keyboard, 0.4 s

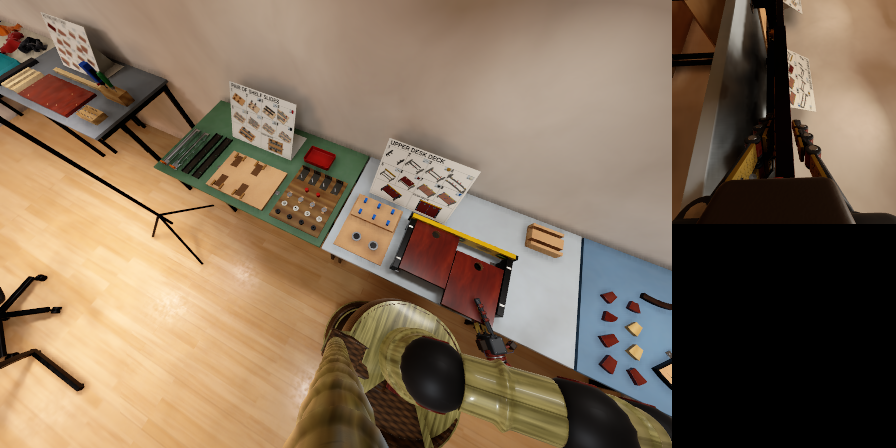R 571 981 72, -15 0 99, 0 -100 0, 28. Base. Camera 1054, 0 91 40, 100 0 0

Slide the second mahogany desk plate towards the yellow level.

> a33 s35
